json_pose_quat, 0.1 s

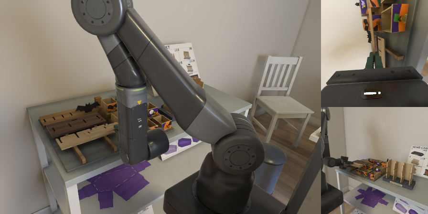R 454 118 99, 96 -1 -29, -29 0 -96, 4. Base. Camera -162 448 547, 68 -58 -45, -62 -78 7
{"arm": {"position": [0.454, 0.118, 0.099], "rotation": [0.422, -0.564, 0.570, -0.423], "gripper": 0.004}, "base": [0.000, 0.000, 0.000]}

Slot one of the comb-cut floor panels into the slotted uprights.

{"arm": {"position": [0.455, 0.065, 0.111], "rotation": [0.382, -0.592, 0.593, -0.389], "gripper": 0.000}}
